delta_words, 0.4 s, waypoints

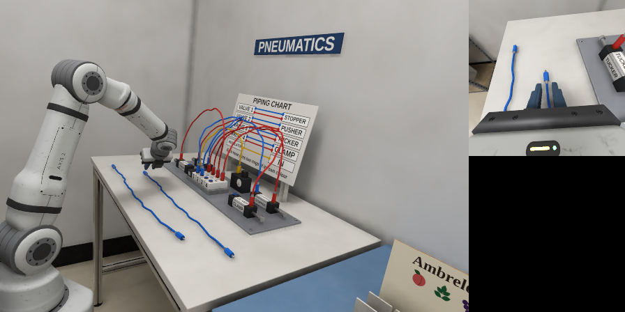R -304 367 1176, -40 67 63, 84 0 54, 20. Base. Camera 1240, 3 24 97, 99 -11 0

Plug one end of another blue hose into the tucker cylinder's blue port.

R left 26 down 27 away 36 ccw 1 B500500500
